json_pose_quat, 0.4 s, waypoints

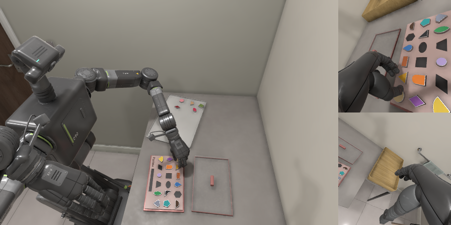R 313 -341 498, 0 0 -100, 100 0 0, 96, tips 15 -12 123, 21 106 124, 4 106 125, -13 107 122, -28 104 102. L 473 81 52, 0 0 -100, -70 71 0, 29, tips 16 -24 125, 23 -68 125, 6 -68 126, -10 -40 66, -22 -39 59. Base. Camera 590 -538 1019, -17 70 -70, 98 19 -4
{"right": {"position": [0.313, -0.341, 0.498], "rotation": [0.001, -0.707, -0.707, -0.001], "gripper": 0.096, "thumb": [0.015, -0.012, 0.123], "index": [0.021, 0.106, 0.124], "middle": [0.004, 0.106, 0.125], "ring": [-0.013, 0.107, 0.122], "little": [-0.028, 0.104, 0.102]}, "left": {"position": [0.473, 0.081, 0.052], "rotation": [0.000, -0.380, 0.925, -0.001], "gripper": 0.029, "thumb": [0.016, -0.024, 0.125], "index": [0.023, -0.068, 0.125], "middle": [0.006, -0.068, 0.126], "ring": [-0.010, -0.040, 0.066], "little": [-0.022, -0.039, 0.059]}, "base": [0.000, 0.000, 0.000]}

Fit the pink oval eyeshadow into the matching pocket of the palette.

{"right": {"position": [0.313, -0.340, 0.498]}, "left": {"position": [0.485, 0.237, 0.065], "rotation": [0.001, -0.556, 0.831, -0.002], "thumb": [0.015, -0.024, 0.125]}}
